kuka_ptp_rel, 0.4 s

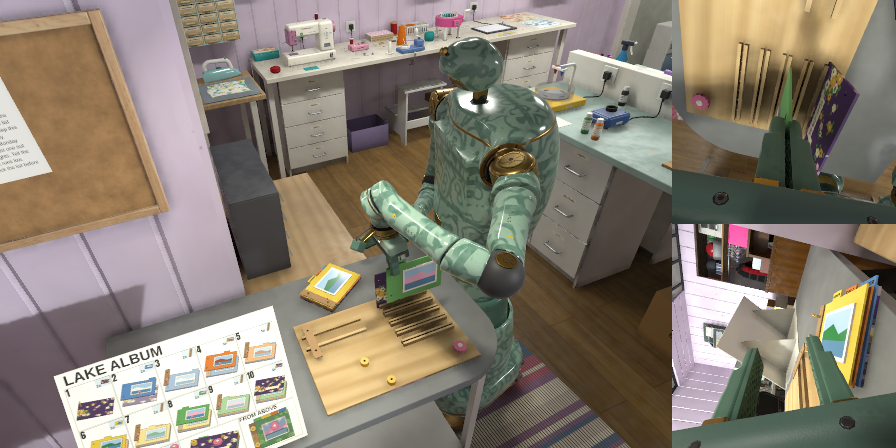R joints 6 10 -58 111 -57 -42 -35, 408 62 98, 91 42 -1, 17 -40 -90, 39. L joints 77 65 -64 122 146 -136 -58, 367 298 196, -15 1 -99, 24 -97 -4, 2. Torso joints 342. Base. Camera 566 1094 936, -7 -81 -59, -99 13 -7

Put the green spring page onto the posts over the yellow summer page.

R: PTP_REL {A1 1.70, A2 4.34, A3 -1.95, A4 -0.23, A5 -13.13, A6 -0.50, A7 1.56}
L: PTP_REL {A1 8.60, A2 0.64, A3 0.61, A4 -2.28, A5 9.14, A6 -0.80, A7 3.01}
L: GRIP(0.0)
